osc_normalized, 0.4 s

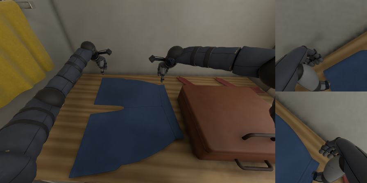R 697 -88 908, 0 -1 -100, 99 15 0, 51, tips 15 14 124, 21 80 125, 4 80 125, -12 81 122, -27 83 109. L 760 316 897, 0 -1 -100, -99 -11 0, 52, tips 15 -13 124, 21 -80 125, 4 -80 125, -12 -81 122, -27 -83 109. Base. Head 6 43. Camera 133 8 1297, 73 7 -68, 10 -100 0

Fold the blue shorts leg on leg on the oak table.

[0.104, -0.046, -0.346, 0.000, 0.000, 0.000, -0.08, 0.000, 0.000, 0.000, 0.000, 0.000, 0.000, 0.000, 0.000, 0.000, 0.000, 0.000, 0.000, 0.000, 0.000, 0.000, 0.067, 0.043, -0.305, 0.000, 0.000, 0.000, -0.09, 0.000, 0.000, 0.000, 0.000, 0.000, 0.000, 0.000, 0.000, 0.000, 0.000, 0.000, 0.000, 0.000, 0.000, 0.000, 0.000, 0.000, 0.000, 0.000, 0.000]
